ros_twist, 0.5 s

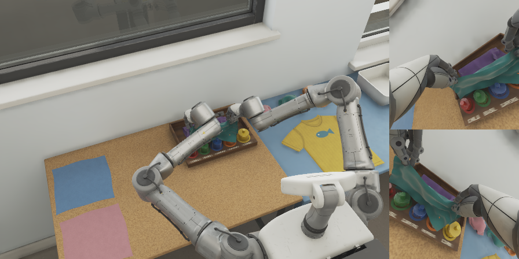R 709 -72 141, 0 0 -100, 100 1 0, 0, tips 22 70 127, 25 82 135, 6 69 134, -11 74 131. L 733 108 164, 0 0 -100, -100 -2 0, 0, tips 21 -64 130, 27 -76 136, 6 -82 134, -11 -76 132. Base. Camera -299 499 1338, 64 -24 -73, -37 -93 -2

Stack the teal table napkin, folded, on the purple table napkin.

right_twist: {linear: {x: 0.038, y: -0.005, z: -0.039}, angular: {x: 0.00, y: 0.00, z: 0.00}}
right_gripper: {position: 0.000}
right_thumb: {thumb_x: 0.000, thumb_y: 0.000, thumb_z: 0.000}
right_index: {index_x: 0.000, index_y: 0.000, index_z: 0.000}
right_middle: {middle_x: 0.000, middle_y: 0.000, middle_z: 0.000}
right_ring: {ring_x: 0.000, ring_y: 0.000, ring_z: 0.000}
left_twist: {linear: {x: 0.033, y: -0.005, z: -0.033}, angular: {x: 0.00, y: 0.00, z: 0.00}}
left_gripper: {position: 0.000}
left_thumb: {thumb_x: 0.000, thumb_y: 0.000, thumb_z: 0.000}
left_index: {index_x: 0.000, index_y: 0.000, index_z: 0.000}
left_middle: {middle_x: 0.000, middle_y: 0.000, middle_z: 0.000}
left_ring: {ring_x: 0.000, ring_y: 0.000, ring_z: 0.000}
cmd_vel: {linear: {x: 0.000, y: 0.000}, angular: {z: 0.000}}
